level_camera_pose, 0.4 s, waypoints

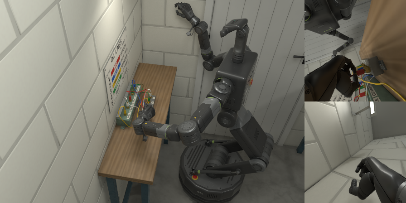R 156 865 1838, -72 2 69, -23 -95 -22, 12, tips 17 28 106, 17 66 108, 6 44 74, -10 40 66, -22 40 60. L -48 1217 1219, -41 36 84, -89 5 -45, 0, tips 17 -37 105, 20 -53 107, 7 -44 67, -9 -40 59, -21 -40 54. Base. Camera 1296, 0 69 73, 100 0 0
R539716709428502569477405478012t500500500i500500500m500500500r500500500l500500500 L488804555459536584411505455000t500500500i500500500m500500500r500500500l500500500 B500500500

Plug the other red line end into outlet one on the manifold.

Rt500500501r500500499 L488809555459536584411504455000t501491495i501510494m500500496r499499498l500499497
